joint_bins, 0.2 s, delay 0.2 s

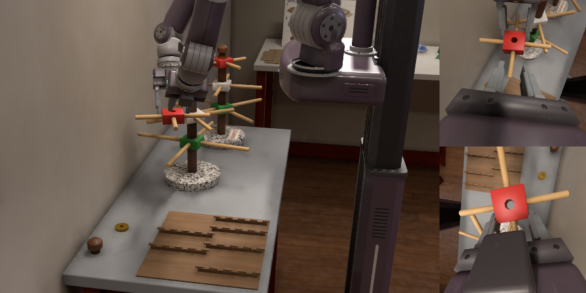R joints -24 52 11 86 53 39 -128, 437 103 256, -15 48 -87, 95 31 1, 57. L joints 33 15 46 104 71 48 6, 388 217 318, 33 -62 -71, -94 -31 -17, 34. Torso joints 872. Base. Camera 70 1538 763, 15 -91 -38, -99 -17 1

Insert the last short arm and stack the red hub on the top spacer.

131 113 129 140 127 128 132 128 128 128 128 128 128 128 128 92 128 128 128 128
